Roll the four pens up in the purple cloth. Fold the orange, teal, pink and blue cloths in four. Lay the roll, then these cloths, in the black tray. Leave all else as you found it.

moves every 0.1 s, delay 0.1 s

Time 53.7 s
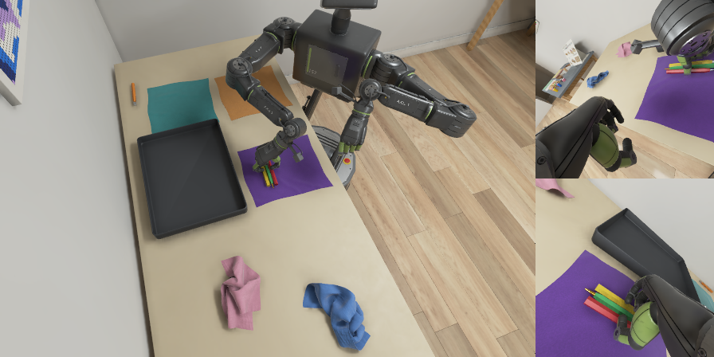C559 R498761418499600500404499472012t517527606i518564607m506545564r490541558l478541552e471700483 L566733425500600500539500592017t517476606i517431608m507456574r490460566l478461559e649696427

R499494502t500499500i499503501m500499503r500500502l500500502
R499487502i499504501m500499506r500500504l500500503
R499483502t500500501m500499507r500499503l500499503
R499484502t500501500i500501500m500500506r500500502
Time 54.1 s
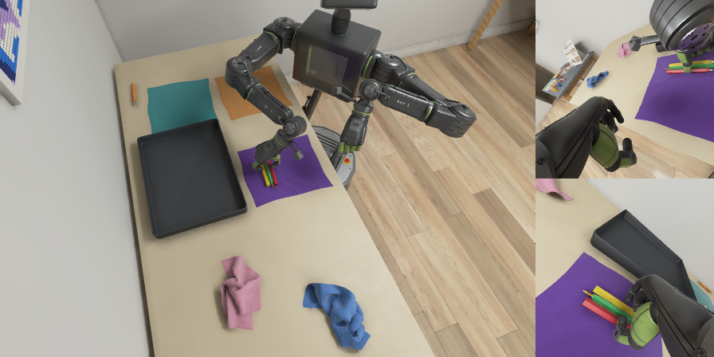C559 R497757418500600500404500472014t517526606i517567608m507544569r490541561l478540555e470698483 L566733425500600500539500592017t517476606i517431608m507456574r490460566l478461559e649696427

R499490502i500499500m500500504r500500502l500500502e500492501
R500496502m500500503r500500502l501500502
Rr500500502
Rr500500502l500500502
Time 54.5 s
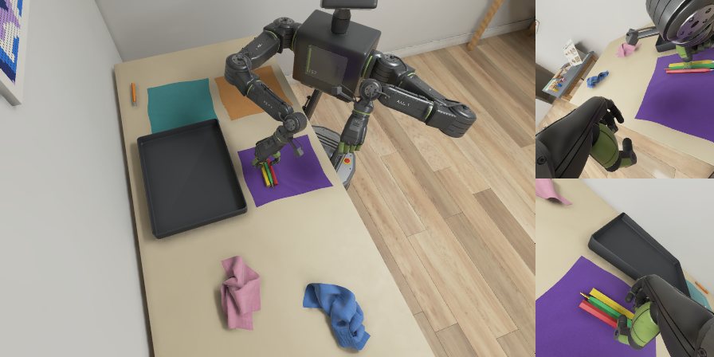C559 R497754419500600500404500472013t517527606i517566608m507543574r490541563l478540558e470696483 L566733425500600500539500592017t517476606i517431608m507456574r490460566l478461559e649697427

Rr500500502l500500502
Rr500500502
R499499501
R498499502r500499501l501499501
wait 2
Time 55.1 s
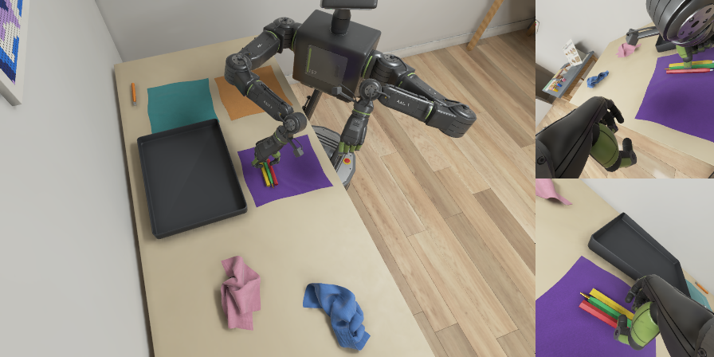C559 R497754419500600500404500472012t517527606i517566608m507543574r490540566l479539560e470696484 L566733425500600500539500592017t517476606i517431608m507456574r490460566l478461559e649697427

R500499501
hold
R496496504
R489490511
R480482519t500499500i500501500
R472476526e473479525
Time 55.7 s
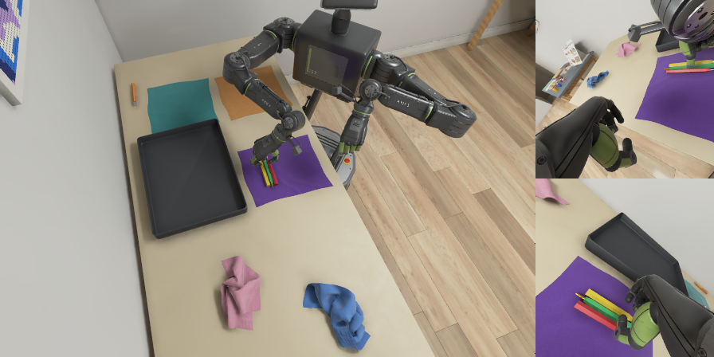C559 R495753421499600500404499472012t517527606i517566608m507543574r490540566l479539560e468695485 L566733425500600500539500592017t517476606i517431608m507456574r490460566l478461559e649697427

R466475531e471472532
R463479533e470478536
R461487534e469489539
R459494534
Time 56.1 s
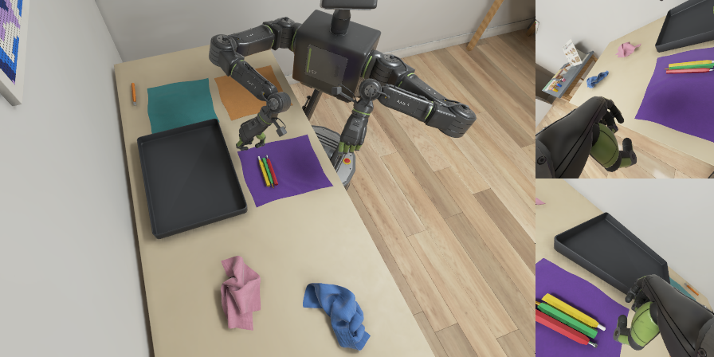C559 R481743433500600499404499472014t517527606i517567608m506543574r490540566l479539560e455686499 L566733425500600500539500592017t517476606i517431608m507456574r490460566l478461559e649697427

R458498534
R458499534
R458499533
R458499533e481504548
